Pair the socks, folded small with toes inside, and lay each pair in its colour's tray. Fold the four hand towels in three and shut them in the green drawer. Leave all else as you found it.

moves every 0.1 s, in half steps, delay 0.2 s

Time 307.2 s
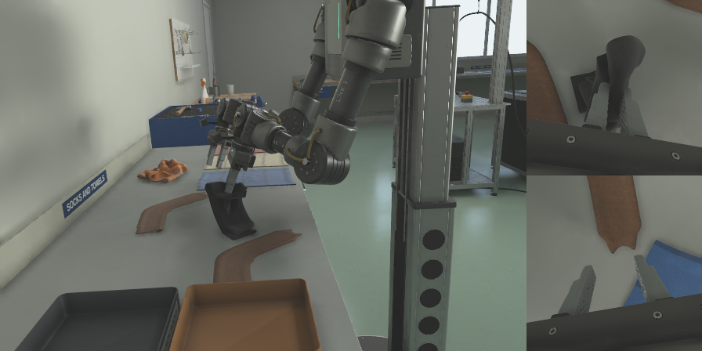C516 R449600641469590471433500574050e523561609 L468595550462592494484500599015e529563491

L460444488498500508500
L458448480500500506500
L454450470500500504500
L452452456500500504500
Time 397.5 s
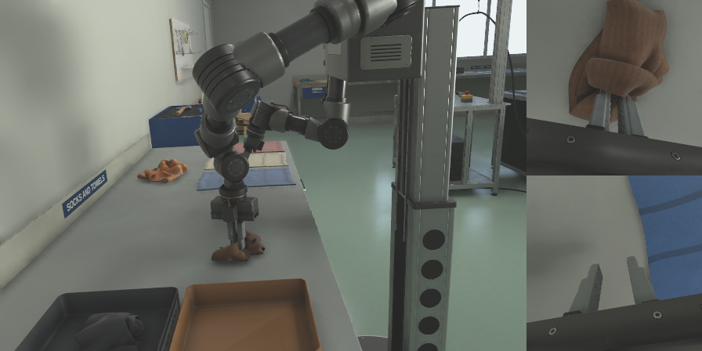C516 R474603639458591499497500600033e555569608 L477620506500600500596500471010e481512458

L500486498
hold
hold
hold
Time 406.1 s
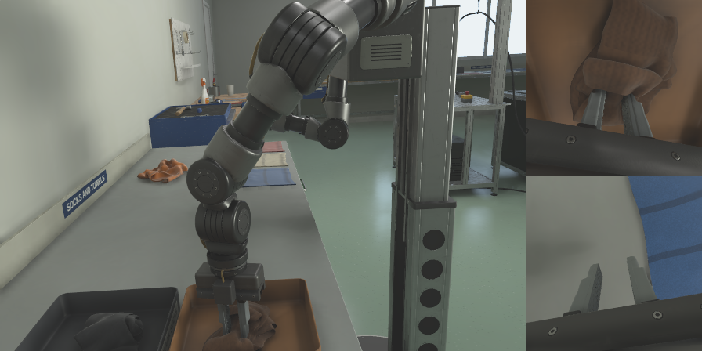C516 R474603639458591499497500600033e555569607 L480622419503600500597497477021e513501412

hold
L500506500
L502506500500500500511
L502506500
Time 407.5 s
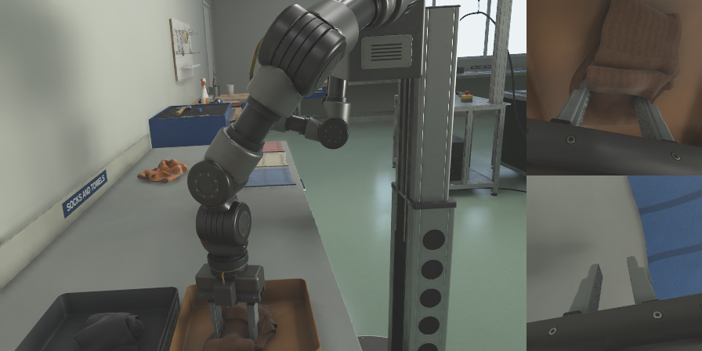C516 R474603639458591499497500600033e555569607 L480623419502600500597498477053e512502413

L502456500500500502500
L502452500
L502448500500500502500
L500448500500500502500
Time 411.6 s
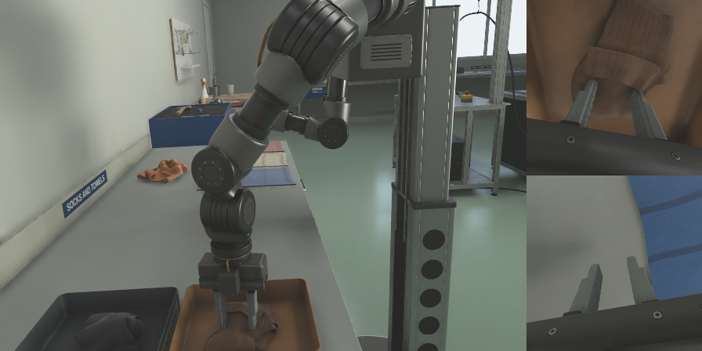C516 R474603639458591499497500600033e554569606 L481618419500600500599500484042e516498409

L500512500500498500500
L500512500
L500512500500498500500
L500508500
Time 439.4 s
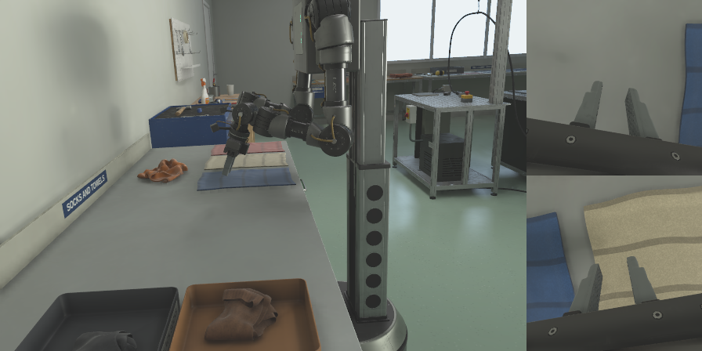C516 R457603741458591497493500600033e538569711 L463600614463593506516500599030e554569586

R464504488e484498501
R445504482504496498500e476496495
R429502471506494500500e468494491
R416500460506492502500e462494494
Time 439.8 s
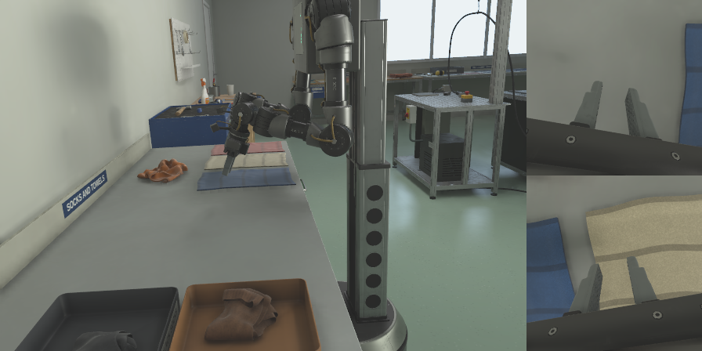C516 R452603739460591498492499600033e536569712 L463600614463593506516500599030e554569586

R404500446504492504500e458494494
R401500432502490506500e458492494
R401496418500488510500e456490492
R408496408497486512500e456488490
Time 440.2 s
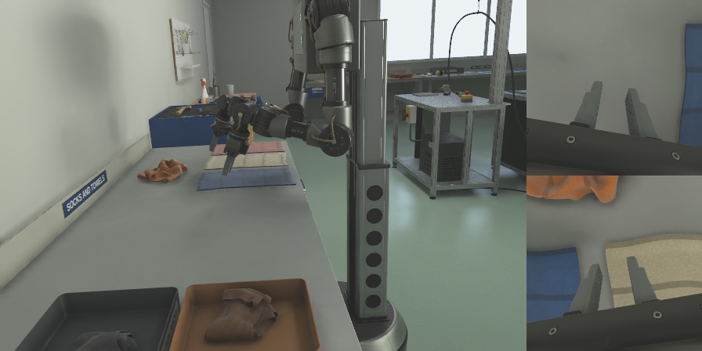C516 R434604731459591499487495599033e529567711 L463600614463593506516500599030e554569586

R420496405496486510500e458488490
R436496407492488508500e464488490
R452498416490488508500e470490491
R467500429490490506500e478492493
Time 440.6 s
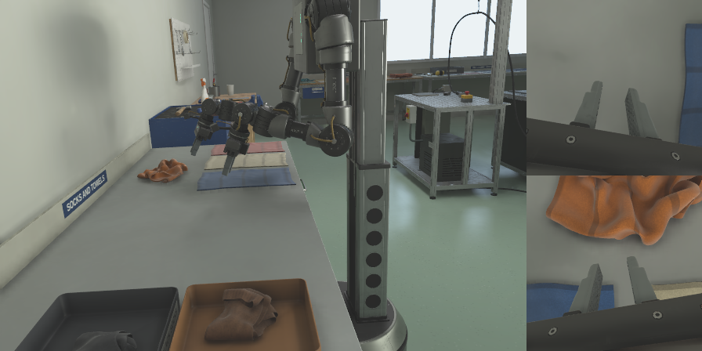C516 R417604713454589495479495598033e519565711 L463600614463593506516500599030e554569586

R480500447492492504500e484494493
R489498470
hold
hold
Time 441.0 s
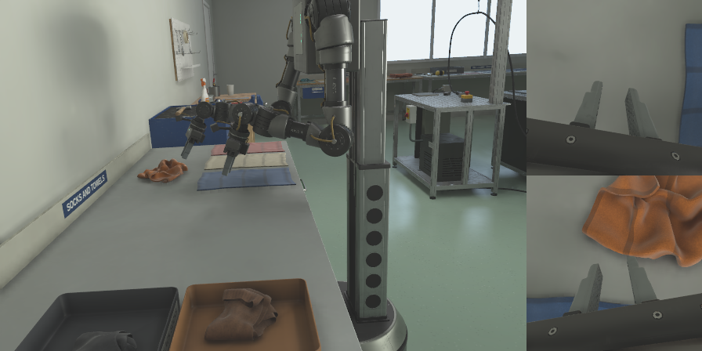C516 R410604700452587487473500596033e514564711 L463600614463593506516500599030e554569586

hold
R486508491500512500500
R473516483500526498500
R465520480500534496500
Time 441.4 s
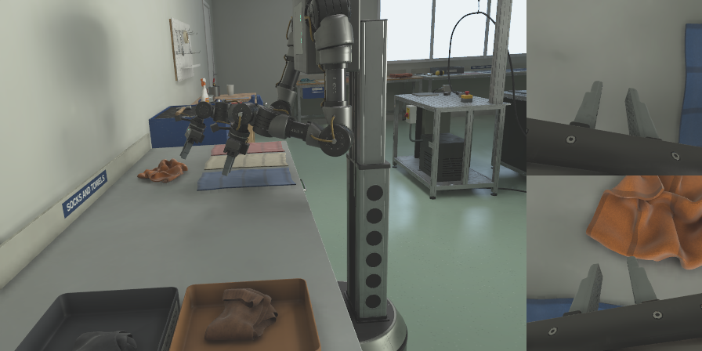C516 R410604699452587487473500596033e514563710 L463600614463593506516500599030e554569586

R465520482500536496500
R465520482500534498500
R467518481500534498497
R467518481500534498500
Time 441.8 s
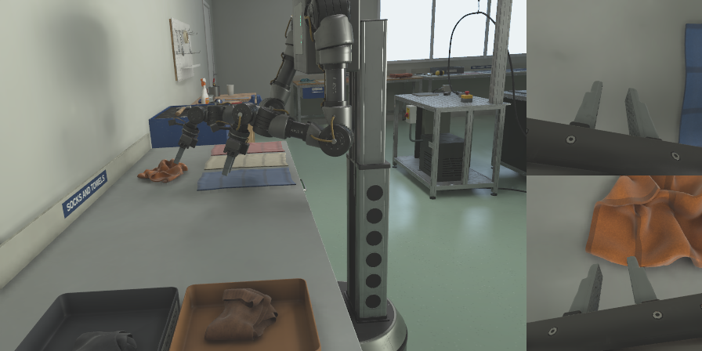C516 R403608695452588498497500600033e506560711 L463600614463593506516500599030e554569586

R467518481500534498500
R467518481500534496500
R469516481500532496500
R481508487500520498500
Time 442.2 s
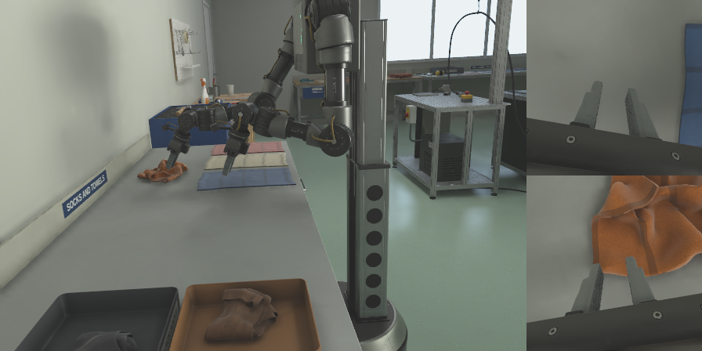C516 R396612692454589509521500598030e496553705 L463600614463593506516500599030e554569586

R494504494
R500500500
hold
hold
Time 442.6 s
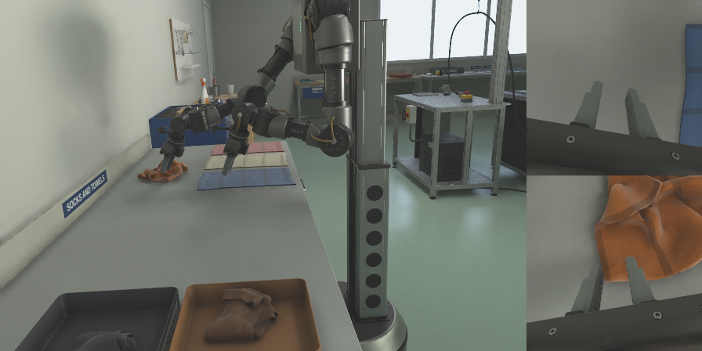C516 R392614689457589515532500595030e487545699 L462600614463593506516500599030e554569586

hold
L500500498
R502504500
R502508500
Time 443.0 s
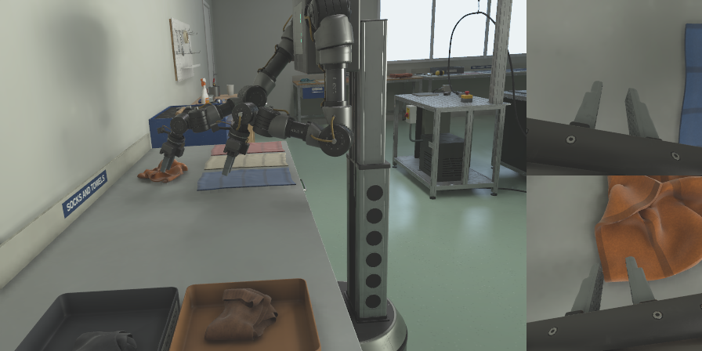C516 R392614689457589515532500595030e487545699 L463600614463593506516500599030e554569586

R502512500
R502512500 L500500502
R502512502
R502512502
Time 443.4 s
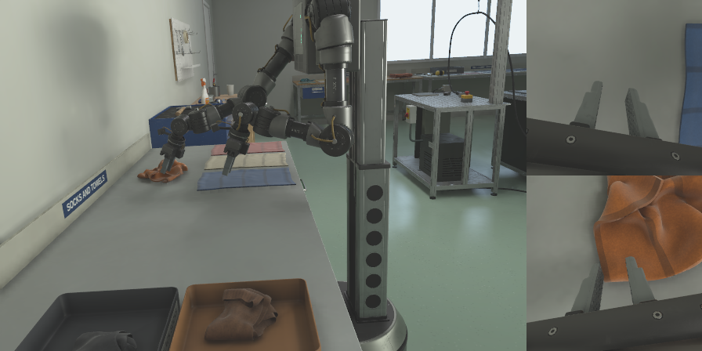C516 R393616689457589514532500595030e487545699 L463600614463593506516500599030e554569586

R502512500
R502512500
R500510500
R502512500
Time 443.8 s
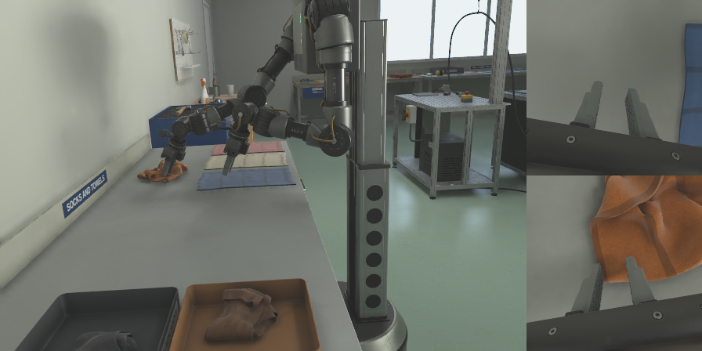C516 R393618690457589515532500595030e486545699 L463600614463593506516500599030e554569586

R502512500
R502512500
R502512500500502500500
R502512500
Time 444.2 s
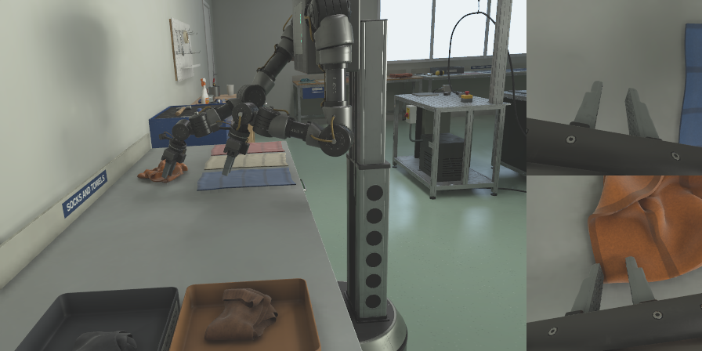C516 R393620690457589515532500595029e486544699 L463600614463593506516500599030e554569586

R500510500
R500512502
R502512502
hold
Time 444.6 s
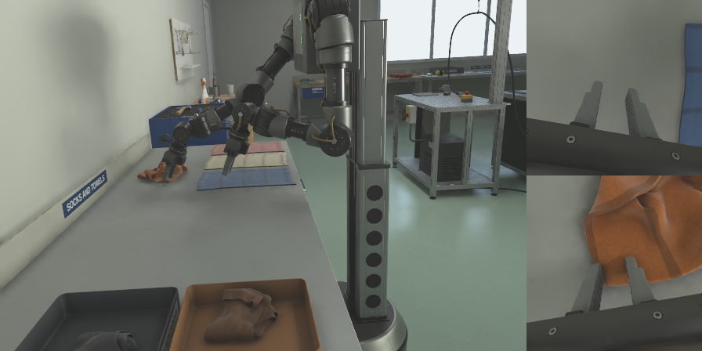C516 R393623690457589515533500594030e485543698 L463600614463593506516500599030e554569586

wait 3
R502506502
hold
R500506502
hold
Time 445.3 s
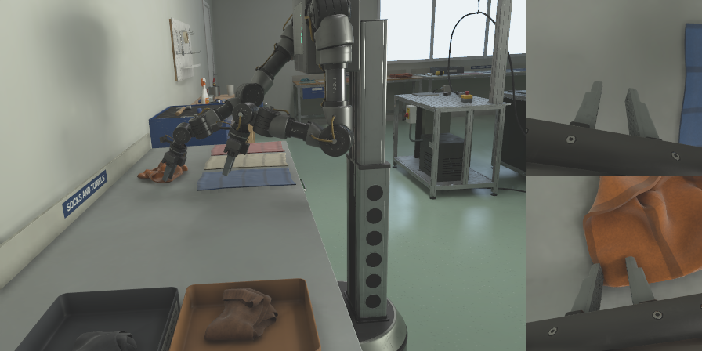C516 R393623690457589515533500594029e484543698 L463600614463593506516500599030e554569586

hold
hold
R502508502500500500494 L498500500
hold
hold
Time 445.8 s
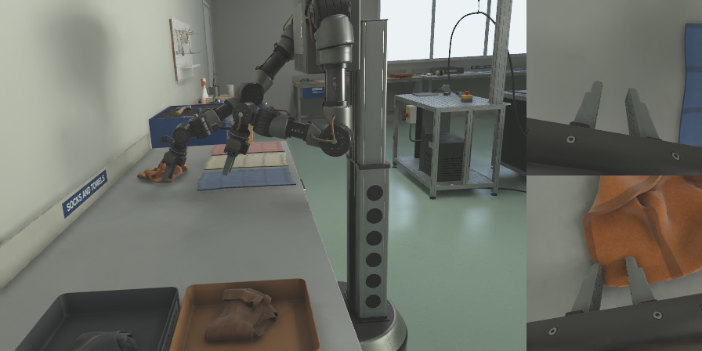C516 R393624690457589515533500594029e484542698 L463600614463593506516500599030e554569586

hold
R500506500500500498492
hold
R502508500500500500491
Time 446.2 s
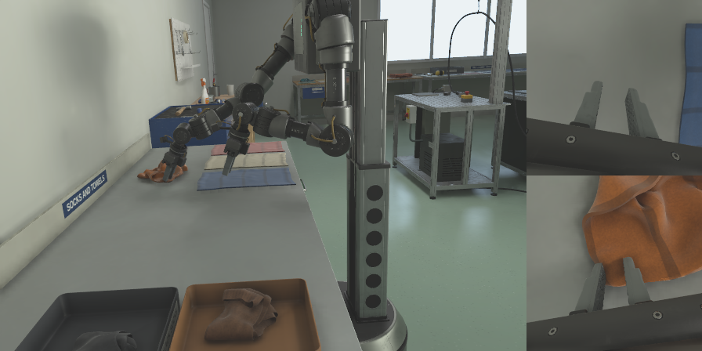C516 R393624690457589515533500594019e484542698 L463600614463593506516500599030e554569586

R502508500500498500491
R502508502500498498495 L500500500
R502508502500500498495
hold
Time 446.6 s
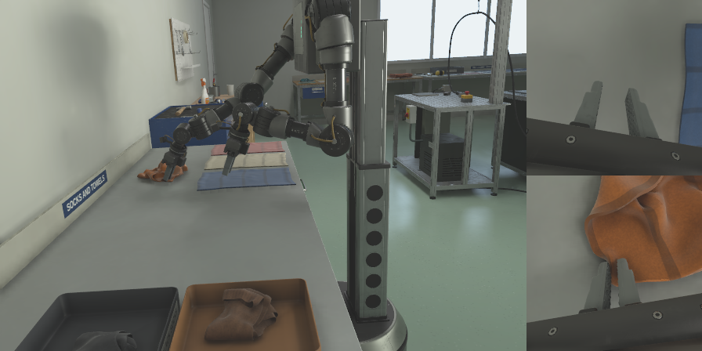C516 R393624690456589515533500594010e484542698 L463600614463593506516500599030e554569586

hold
hold
hold
R500488500500500500500
R502474498
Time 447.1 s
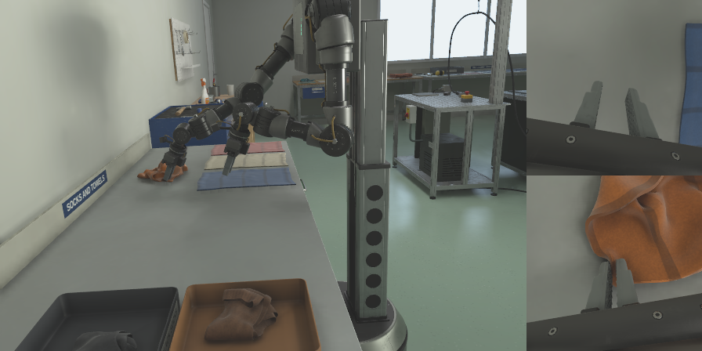C516 R393624690456589515533500594008e483542698 L463600614463593506516500599030e554569586

R502462498500500502500
R502458498
R502456498502500504500
R500456498502500504490
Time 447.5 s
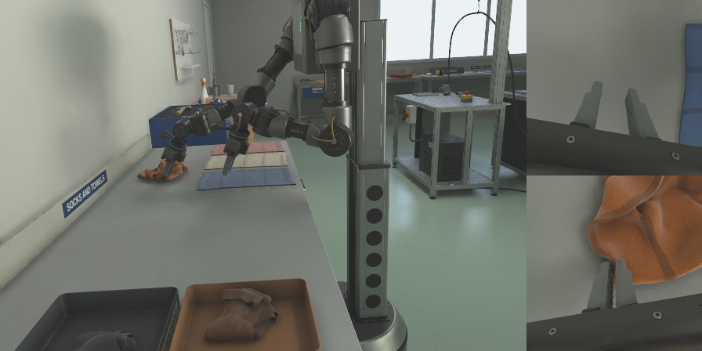C516 R393618689456588515533500595006e487545699 L463600614463593506516500599030e554569586

R500460498
R498462498502500502500
R498474498
hold
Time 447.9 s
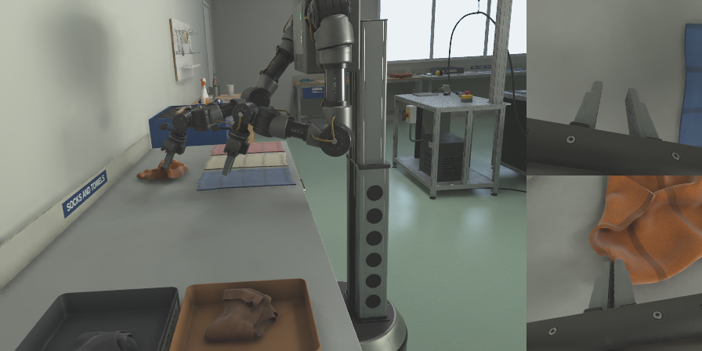C516 R393609689454587515532501595003e490548699 L463600614463593506516500599030e554569586

L500500500
hold
hold
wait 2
R500476506508490504500
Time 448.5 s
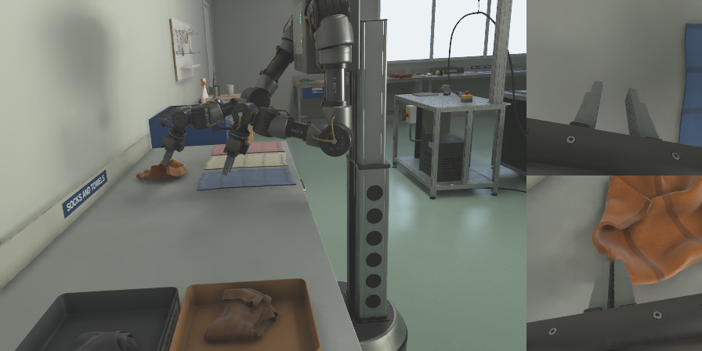C516 R393607688453587516532500595003e490548699 L463600614463593506516500599030e554569586

R497452512518482509500
R497440514524476511500
R497440514524476509500
R497440512524476509500
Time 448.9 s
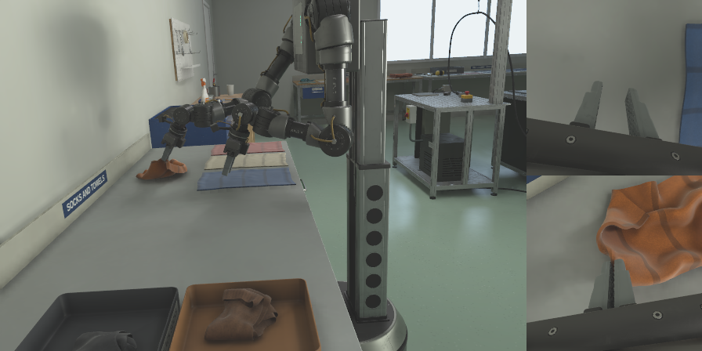C516 R393601690449584518525494597003e491549702 L463600614463593506516500599030e554569586

R496440510524476509500
R496442508524476511500
R496442508522476511500
R498444508522476509500
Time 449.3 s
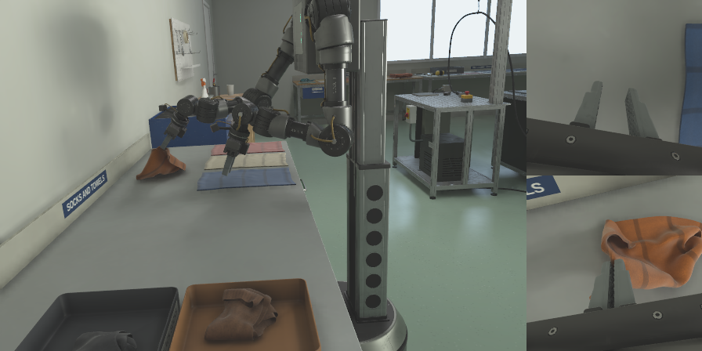C516 R392589692440577522509479597003e491551710 L463600614463593506516500599030e554569586

R498442508524476509500
R498442508524476511500
R498444506524476511500
R498444504522476511500
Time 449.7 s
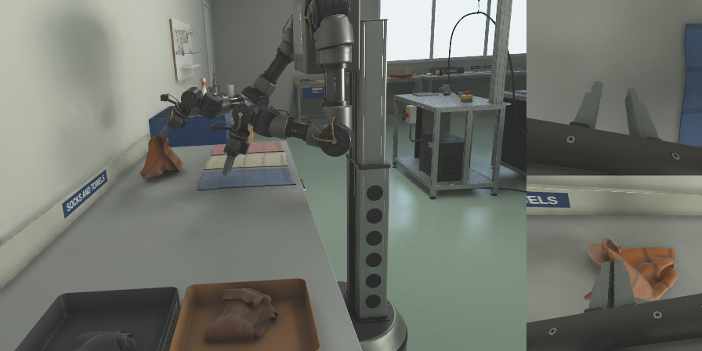C516 R392577694431568523495464593003e488550720 L463600614463593506516500599030e554569586

R498444502522476509500
R500446502522478509500
R502446502524478511500
R502448502524476511500
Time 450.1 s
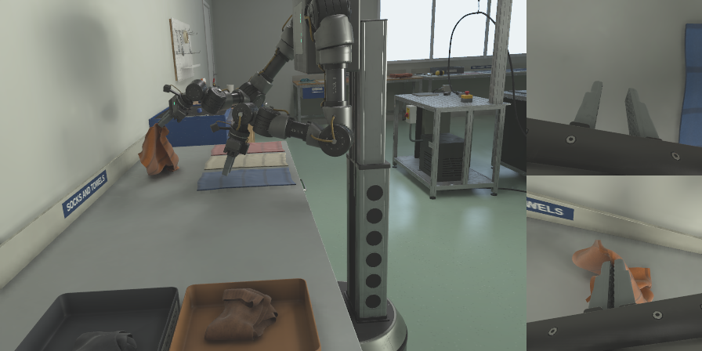C516 R391565694423560520482449584003e485547730 L463600614463593506516500599030e554569586

R502448502522476509500e484472551
R504448502522476509500e484472549
R506448500522476511500
R508448500524476511500
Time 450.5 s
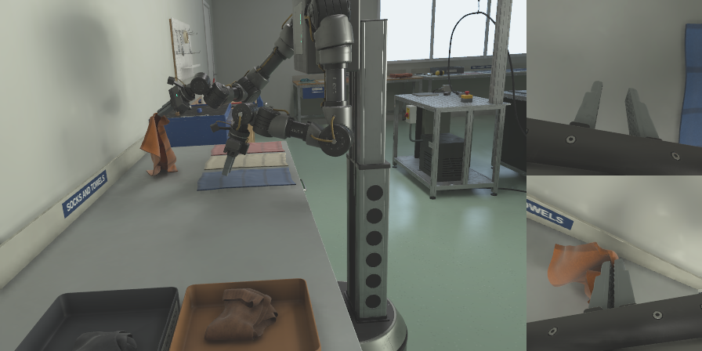C516 R392555695416551516474435572003e480542740 L463600614463593506516500599030e554569586

R506448498524476511500
R508448498522476509500
R508448498522476509500
R510448498522476511500
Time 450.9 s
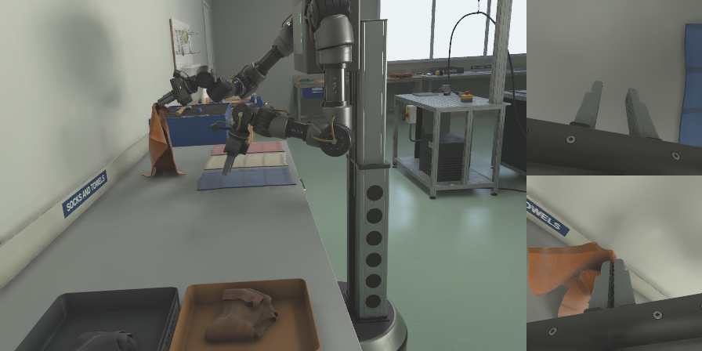C516 R393544695410543508468423555003e478536749 L463600614463593506516500599030e554570586

R512448497522476511500
R516446497524476511500
R520446497524474511500
R526448495524474511500
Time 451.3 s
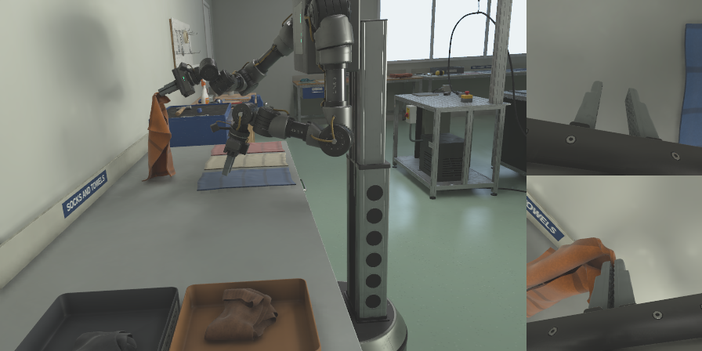C516 R395534694407536499466414537003e478533756 L463600614463593506516500599030e554570586

R532448495524474511500
R538448494524474511500
R542448492524474511500
R542452492522476511500
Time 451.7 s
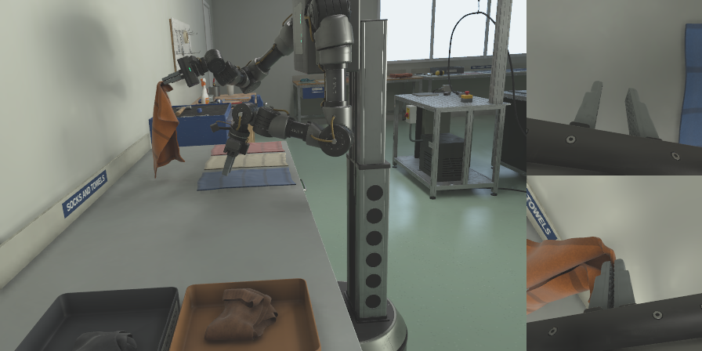C516 R401523694405530488468407515003e481531764 L463600614463593506516500599030e554570586

R538456492520478511500e508478538
R530470495516482507500e494460538
R516488501e493470524
R506502500
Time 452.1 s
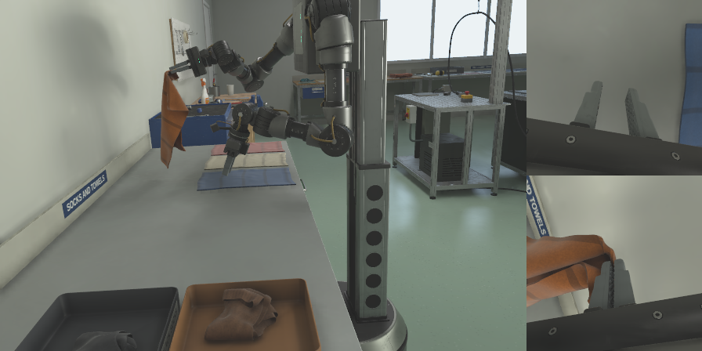C516 R409513692406525477475403496003e485530771 L463600614463593506516500599030e554570586

hold
hold
hold
hold
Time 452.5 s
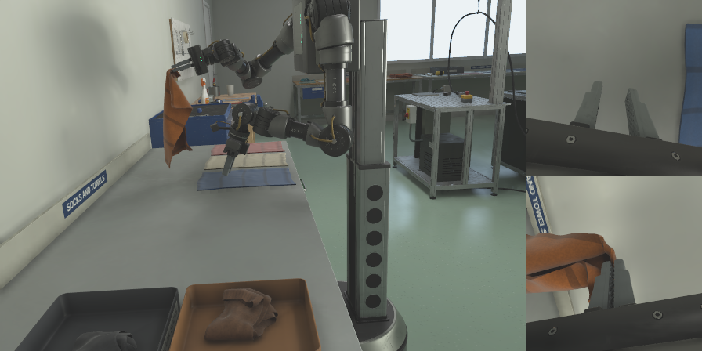C516 R410512692407526475475403494003e484526774 L463600614463593506516500599030e554569586

hold
hold
hold
L500500500
